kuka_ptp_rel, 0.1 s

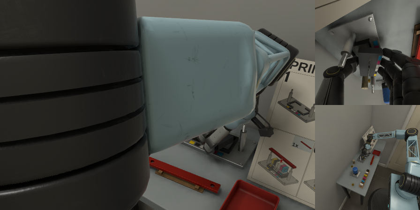R joints 96 75 71 98 127 -61 16, 540 -456 56, 20 34 -92, -87 49 -1, 49, tips 0 -32 181, 30 44 178, 0 40 183, -30 40 183. Torso joints 524. Camera -22 -605 536, 71 42 -56, 47 -88 -6

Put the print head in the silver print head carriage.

PTP_REL {A1 0.14, A2 0.02, A3 -0.04, A4 0.15, A5 -0.05, A6 0.08, A7 -0.04}
GRIP(33.8)
